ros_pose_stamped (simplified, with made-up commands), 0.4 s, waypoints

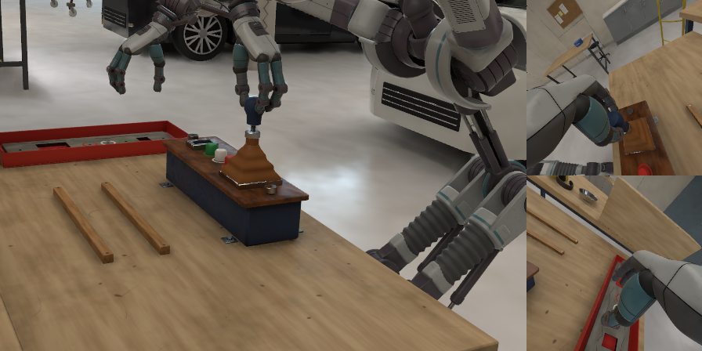R 816 -249 196, 1 0 -100, 98 19 1, 79, tips 21 8 153, 30 108 155, 5 108 155. L 657 271 272, 1 0 -100, 39 -92 0, 37, tips 22 -28 153, 30 -87 154, 6 -86 154. Base. Camera 1107 1713 606, -30 -90 -31, -95 30 6
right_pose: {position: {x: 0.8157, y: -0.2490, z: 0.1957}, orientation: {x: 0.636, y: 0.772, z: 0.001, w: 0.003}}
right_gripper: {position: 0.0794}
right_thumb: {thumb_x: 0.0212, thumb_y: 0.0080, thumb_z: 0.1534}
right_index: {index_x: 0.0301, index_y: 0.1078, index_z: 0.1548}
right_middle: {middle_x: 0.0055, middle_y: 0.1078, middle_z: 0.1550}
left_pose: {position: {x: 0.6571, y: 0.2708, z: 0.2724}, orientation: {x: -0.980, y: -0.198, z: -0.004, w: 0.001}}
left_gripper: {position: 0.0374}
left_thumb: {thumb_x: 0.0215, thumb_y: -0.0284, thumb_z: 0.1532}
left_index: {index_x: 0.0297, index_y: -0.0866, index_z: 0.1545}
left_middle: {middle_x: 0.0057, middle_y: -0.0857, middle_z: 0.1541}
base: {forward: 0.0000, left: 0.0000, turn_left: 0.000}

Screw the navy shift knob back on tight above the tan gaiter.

right_pose: {position: {x: 0.8155, y: -0.2491, z: 0.1956}, orientation: {x: 0.636, y: 0.772, z: 0.001, w: 0.003}}
right_thumb: {thumb_x: 0.0211, thumb_y: 0.0082, thumb_z: 0.1534}
right_index: {index_x: 0.0300, index_y: 0.1076, index_z: 0.1548}
right_middle: {middle_x: 0.0055, middle_y: 0.1076, middle_z: 0.1550}
left_pose: {position: {x: 0.6576, y: 0.2701, z: 0.2589}, orientation: {x: -0.980, y: -0.198, z: -0.004, w: 0.001}}
left_gripper: {position: 0.0224}
left_thumb: {thumb_x: 0.0225, thumb_y: -0.0408, thumb_z: 0.1509}
left_index: {index_x: 0.0293, index_y: -0.0776, index_z: 0.1525}
left_middle: {middle_x: 0.0060, middle_y: -0.0826, middle_z: 0.1531}
base: {forward: -0.0001, left: 0.0000, turn_left: 0.000}
